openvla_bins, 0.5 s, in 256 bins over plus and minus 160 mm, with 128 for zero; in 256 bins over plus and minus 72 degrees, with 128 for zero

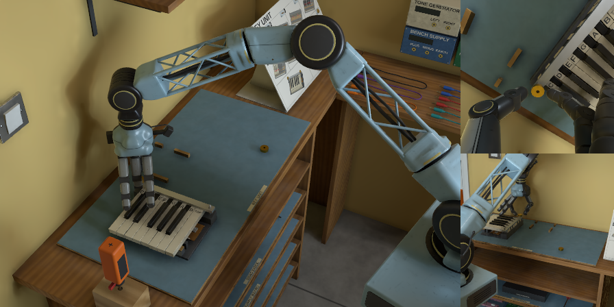R -246 56 1635, 0 75 66, 13 66 -74, 34, tips 0 -29 176, 30 117 163, 0 28 178, -30 121 160. Camera 1223, 0 -75 -67

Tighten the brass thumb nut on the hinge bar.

127 130 129 128 67 73 57 128 128 128 128 131 126 128 128 128 128 128 127
